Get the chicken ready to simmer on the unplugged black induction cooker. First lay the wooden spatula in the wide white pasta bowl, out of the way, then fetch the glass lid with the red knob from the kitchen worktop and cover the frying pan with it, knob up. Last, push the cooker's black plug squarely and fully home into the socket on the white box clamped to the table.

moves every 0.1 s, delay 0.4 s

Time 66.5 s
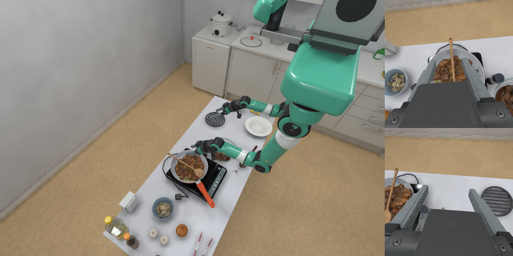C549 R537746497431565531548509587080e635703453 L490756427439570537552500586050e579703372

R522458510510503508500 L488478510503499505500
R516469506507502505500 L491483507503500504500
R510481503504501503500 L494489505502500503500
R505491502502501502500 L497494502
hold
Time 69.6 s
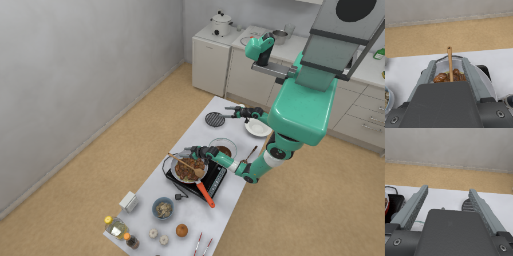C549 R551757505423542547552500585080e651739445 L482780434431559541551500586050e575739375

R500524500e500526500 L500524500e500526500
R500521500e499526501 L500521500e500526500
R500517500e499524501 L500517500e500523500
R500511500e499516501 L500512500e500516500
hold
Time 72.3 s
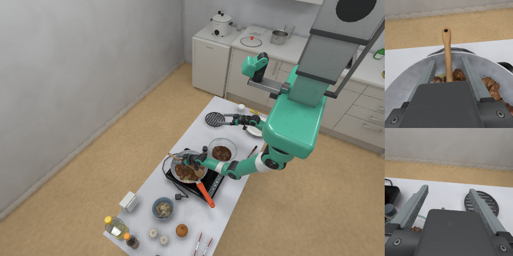C549 R551773505423542547552500585080e650757445 L468811442432561540551500586040e557750386

hold
hold
hold
L499487500
L499472500
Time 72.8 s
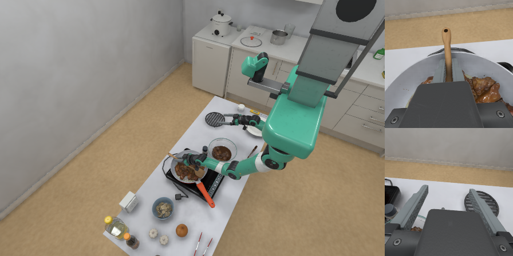C549 R551773505423542547552500585080e650757445 L468811442432561540551500586011e557750386

L498454500501500502500
L499445500503500504500
L499447500504500506500
L499458500503500506500
L499476500502501504500
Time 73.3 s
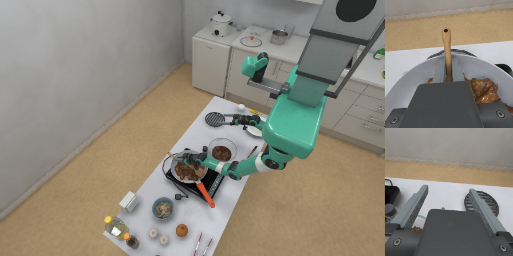C549 R551773505423542547552500585080e650757445 L468806442432561540551500586011e560751385

L499489501
hold
hold
hold
hold
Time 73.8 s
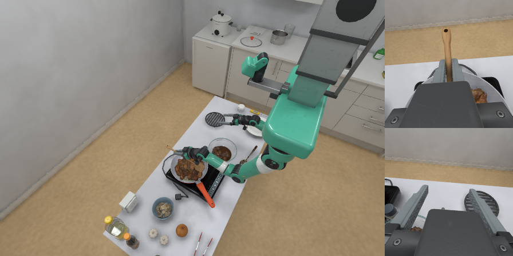C549 R551773505423542547552500585080e650757445 L468788442428555543552500586011e563753382

hold
hold
hold
hold
hold
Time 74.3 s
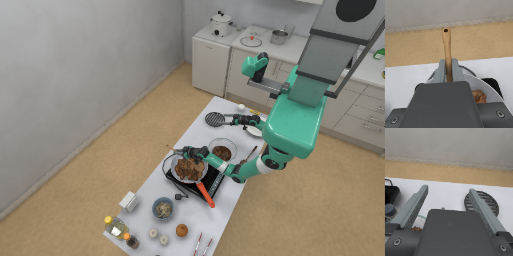C549 R551773505423542547552500585080e650757445 L468787442428555543552500586011e563753382

hold
hold
hold
hold
hold
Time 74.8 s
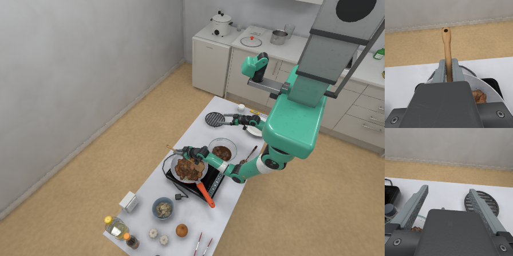C549 R551773505423542547552500585080e650757445 L468787442428555543552500586011e563753382

B499496500
B498490500
B496484500
B494477500
B492471500
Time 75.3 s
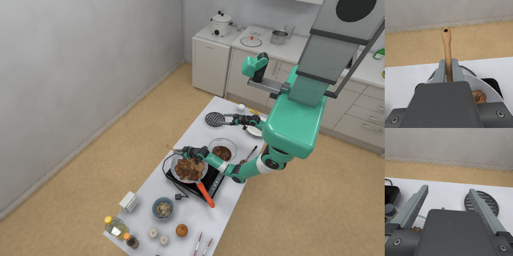C549 R551773505423542547552500585080e651757445 L468787442428555543552500586011e563753383

B491464500
L501500501500499500500 B490459500
B488453500
B487448500
B485444500
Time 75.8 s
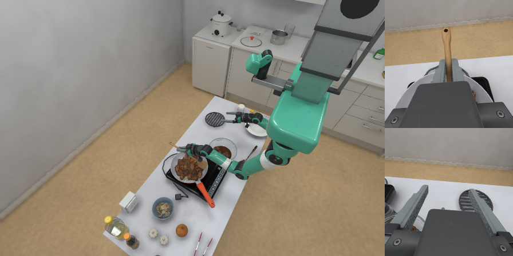C549 R559773513423542547552500585080e660757454 L476787450428555543552500585011e573753392

B485440500
B484436500
B483433500
L500500500 B482430500
B482428500
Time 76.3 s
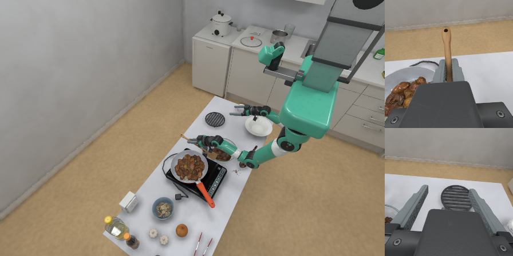C549 R579773532423542547552500585080e680757474 L495787470428555543551500586011e593753412

B481427500
B481427501
B481426501
B482426500
B482428500
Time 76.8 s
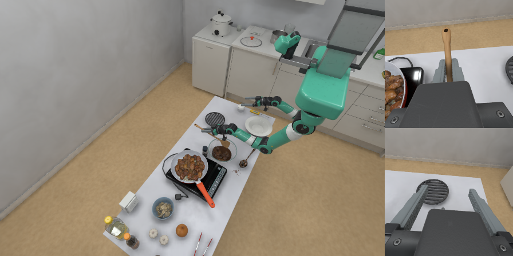C549 R605773558423542547552500585080e707757501 L522787495428555543551500586011e620753438

B482430500
B482432500
B483434500
B484437500
B485442500
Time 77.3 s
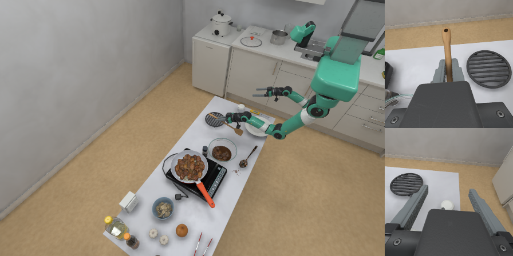C549 R633773586422542547552500586080e735757528 L550787523428555543551500586011e648753466

B486446500
B488451500
R499500500 B489456500
B491462500
B492468500
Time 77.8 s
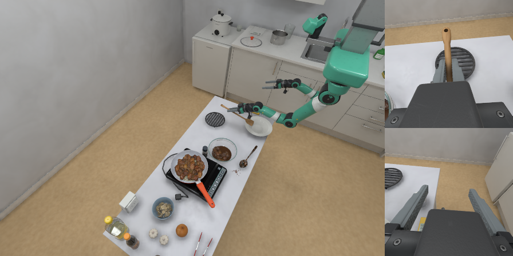C549 R658773609422542547552500586080e759757551 L574787547428555543551500586011e672753489

B493474500
B495480500
B497487500
B498494500
hold
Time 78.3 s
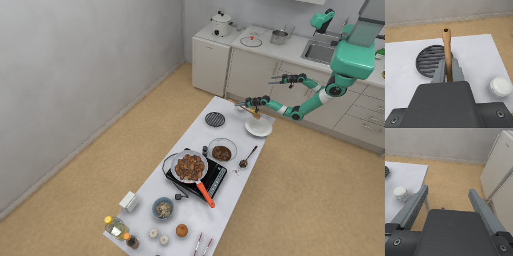C549 R673773625422542547552500586080e773757565 L589787562428555543551500586011e686753502

hold
hold
hold
hold
hold
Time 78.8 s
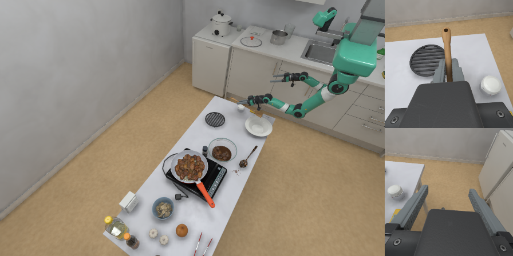C549 R676773627422542547552500586080e775757567 L593787565428555543551500586011e688753505

hold
hold
hold
hold
hold
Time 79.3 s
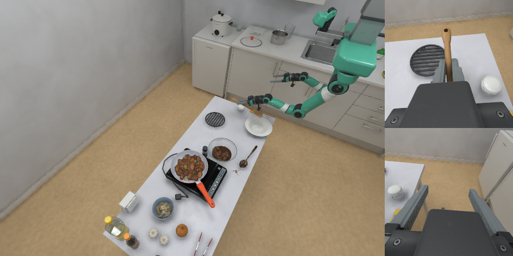C549 R676773628422542547552500586080e775757567 L593787565428555543551500586011e688753505

hold
hold
hold
L501501499
L507509496
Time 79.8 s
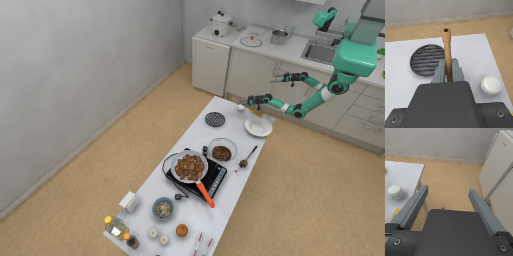C549 R676773628422542547552500586080e775757568 L593787565428555543551500586011e688753505

L514520492499500499500
L524533487499501498500
L529543484499501498500
L530548484499501498500
L527550485499500498500
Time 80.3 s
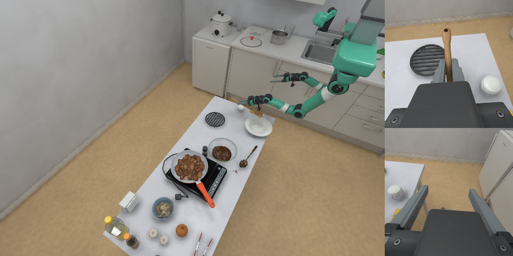C549 R676773628422542547552500586080e775757567 L594789564428555543551500586011e690754504

L519547490
L511544494
L505539497
L502535499
L501527499
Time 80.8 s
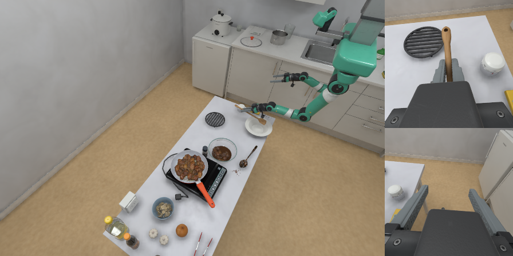C549 R676773628422542547552500586080e775757568 L605808558430557542552500586011e698757499

L501520500
L501511499
L501505499
hold
hold
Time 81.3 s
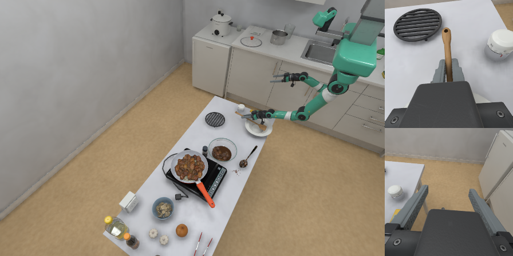C549 R676773628422542547552500585080e775757568 L607823557430558543552500585011e693755502

L501500499500500500500
hold
hold
L500499499
hold
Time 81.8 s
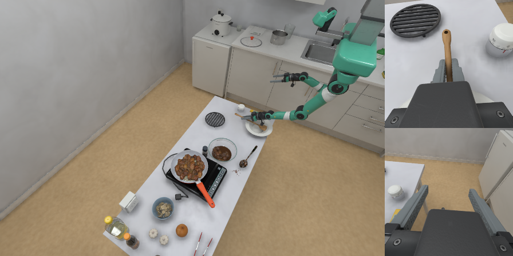C549 R676773628422542547552500586080e775757567 L607825557430558542552500585011e692755502

hold
hold
hold
hold
hold
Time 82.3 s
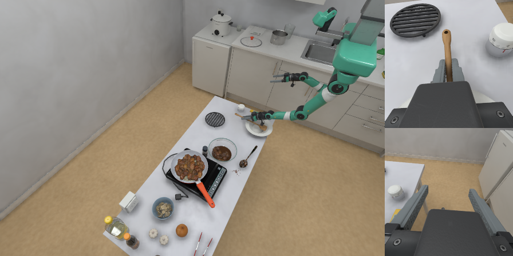C549 R676773628422542547552500586080e775757568 L607825557430558542552500585011e693755502

hold
hold
hold
hold
hold
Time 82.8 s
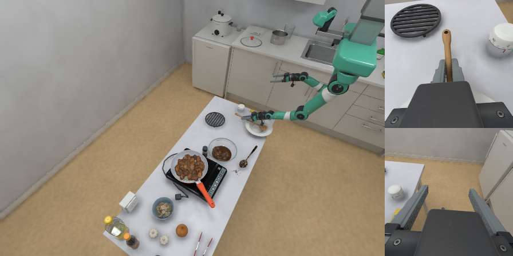C549 R676773628422542547552500586080e775757567 L607825557430558542552500585011e693755502

L500500500500500500540
L500500500500500500540
L500500500500500500540
L500500500500500500540
L500500500500500500539
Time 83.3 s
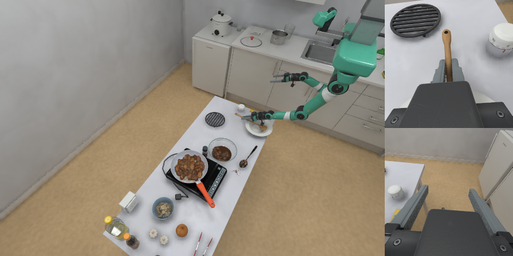C549 R676773628422542547552500586080e775757567 L607825557430558542552500585011e693755502

hold
hold
hold
hold
hold
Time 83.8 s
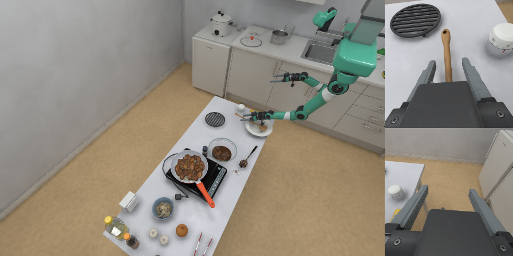C549 R676773628422542547552500586080e775757568 L607825557430558543552500585059e693755502

L501497499
L505488496
L508477494
L508467494
L502460498
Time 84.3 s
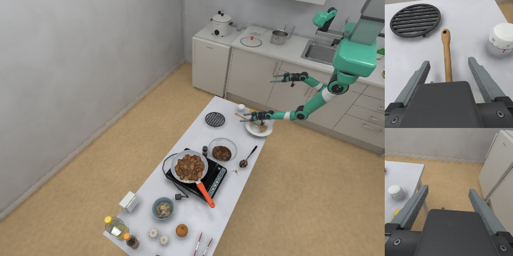C549 R676773628422542547552500586080e775757567 L607825557430558543552500585076e693755502

L490452504501500501500
L478447510501500502500
L468445514
L464446516501500502500
L462447517501500502500
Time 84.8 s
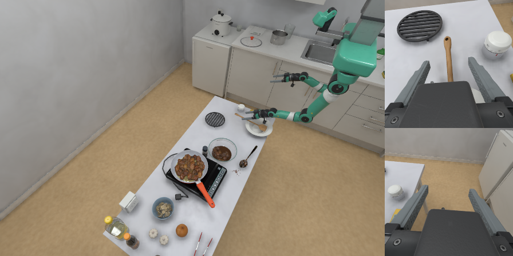C549 R676773628422542547552500586080e775757567 L610813555431558542552500585076e701757497

L463448517502500502500
L463449517501499502500
L466453515501499502500
L473462512
L482474508501500501500
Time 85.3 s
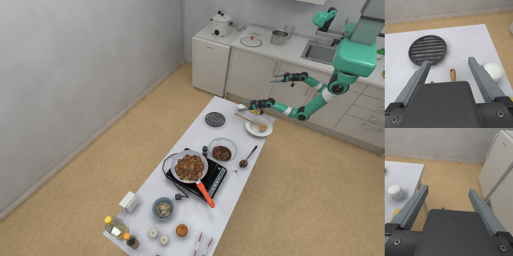C549 R676773628422542547552500586080e775757567 L596790561429556543552500585076e690754503

L490486504
L496494502
hold
hold
hold
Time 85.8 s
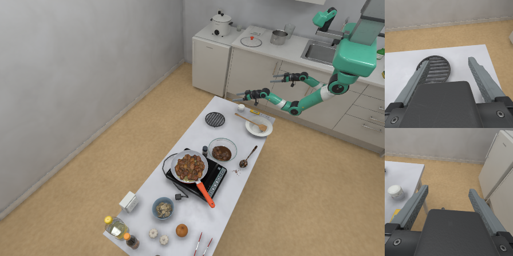C549 R676773628422542547552500586080e775757567 L584773567428553544552500586076e680748509

B503500496
B511499488
B521498476
B532496463
B541494452
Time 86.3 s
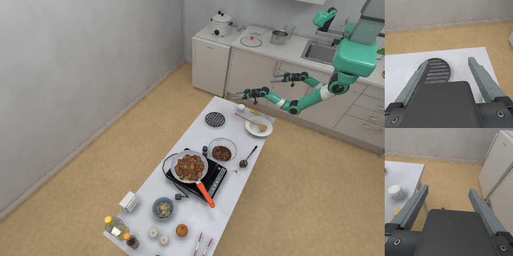C549 R676773628422542547552500585080e775757568 L583772567428553544552500586076e679748509

B550493443
B556492435
B562490428
B566489423
B569488420
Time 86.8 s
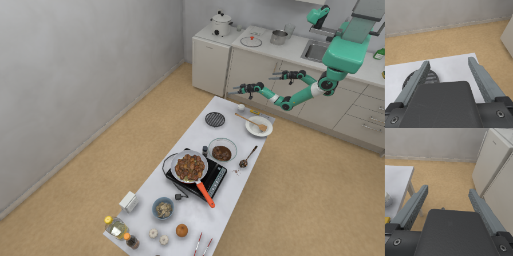C549 R677773644429542556562500579080e766757573 L577772595433553552562500579076e663748529

L500500500 B570488419
B569488419
B567489421
B564490425
B560491431
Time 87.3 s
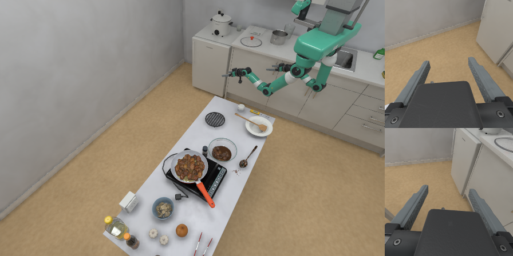C549 R684773680446542573581501559080e752757588 L575772660450553568580500559076e640748574

B553492438
B545493447
B537494457
B528496468
B517498480
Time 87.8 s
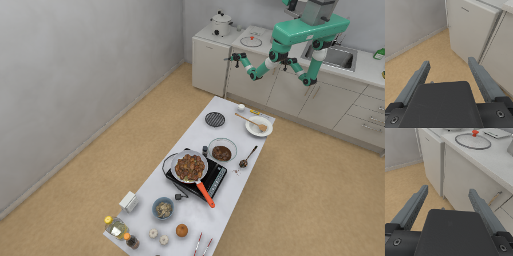C549 R702773713468542585594500535080e742757605 L591772723470553579593500536076e631748621

B507500491
B505504493
B510509485
B519515472
B528521460
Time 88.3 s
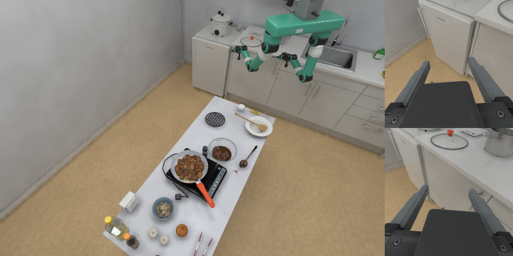C549 R713773726479542588597500523080e740757613 L604772749480553582597500524076e631748640

B536527449
B542531440
B547535433
B552537427
B555539422
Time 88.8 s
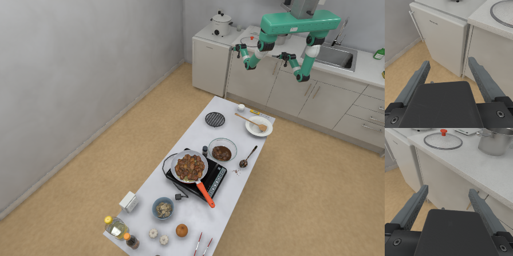C549 R714773729487542590599500515080e729757616 L608772763488553584599500515076e623748654

B557540419
B558541418
B557541420
B555539423
B551537427
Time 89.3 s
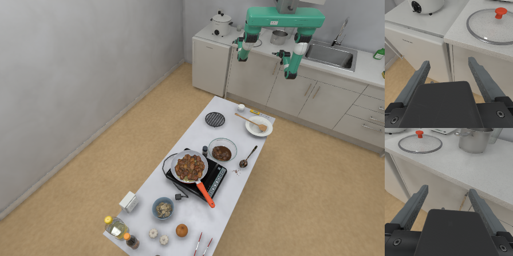C549 R720773742510542590599500489080e704757628 L626772801509553584599500489076e613748694

B547534433
B541530441
B535526450
B527521460
B519515471
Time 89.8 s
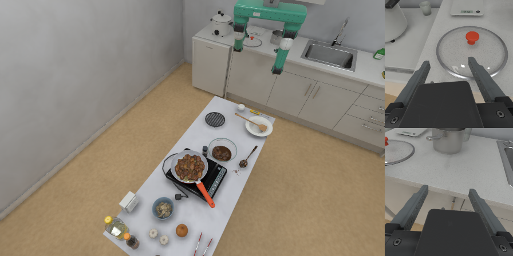C549 R729773753535542584592500462080e683757647 L655772836532553578592500462076e613748735

B511509483
hold
hold
hold
hold
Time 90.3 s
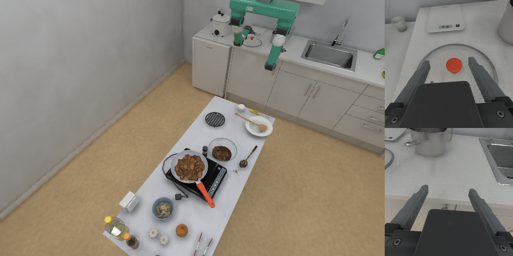C549 R735773757547542577585500448080e675757659 L675772851544553572586500448076e617748755

hold
L502509502499500501500
L504519503498500501500
L507529506497500502500
L508532508497500502500
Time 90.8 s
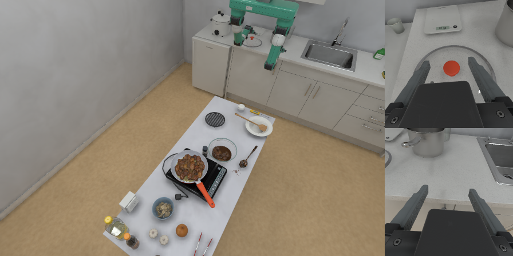C549 R735773757547542577585500448080e675757658 L676772851544553572585500448076e617748755

L508529510
L507524511
L507518511499500501500
L507512511
L505507508
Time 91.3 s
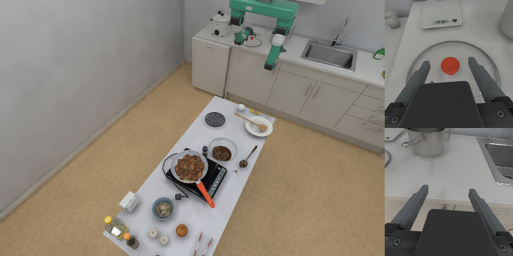C549 R735773757547542577585500447080e675757659 L678782853543556570585500448076e619746758

hold
hold
hold
hold
L500500500500499500460
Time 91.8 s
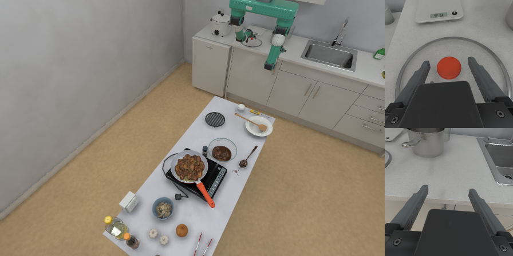C549 R735773757547542577585500447080e675757659 L681788858543557570585500448076e623741764

L500500500500499500460
L500500500500500500460
hold
L500500500500500500460
L500500500500500500460
